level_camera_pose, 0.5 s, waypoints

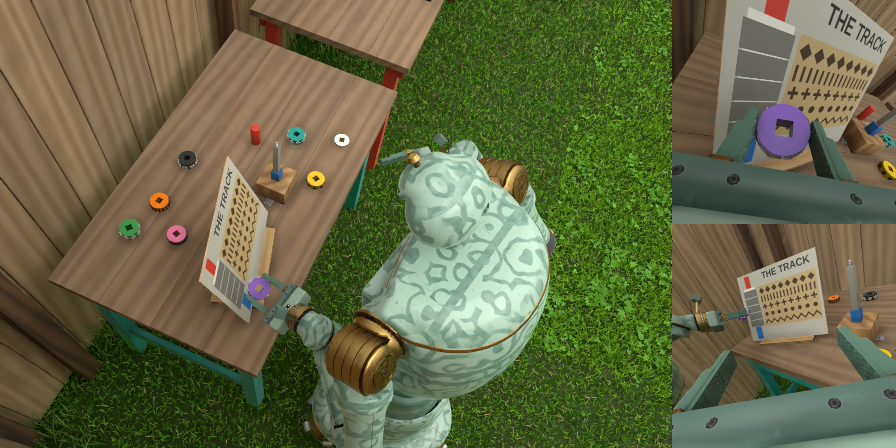R 261 1236 809, -94 9 -32, -30 13 94, 110. L -73 1292 509, -73 29 63, 58 -23 78, 55. Base. Camera 2171, 8 88 47, 100 -9 0
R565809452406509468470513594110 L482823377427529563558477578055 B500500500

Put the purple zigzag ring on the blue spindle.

L481802411442564550566501575041 B500498501
